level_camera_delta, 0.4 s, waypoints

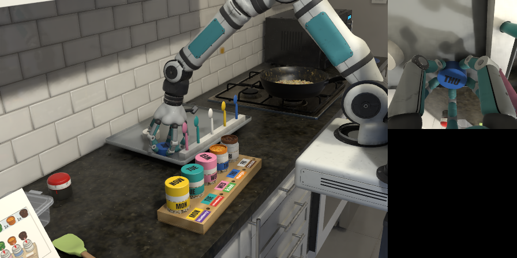R -114 568 1227, -22 98 -2, -22 -7 -97, 54, tips 0 -34 146, 33 -11 146, 21 28 146, -21 29 146, -34 -11 146. Base. Camera 616, -2 38 92, 100 4 0

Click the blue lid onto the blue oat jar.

R500486500499499500485t500512495i483506492m489485493r510486494l515505494
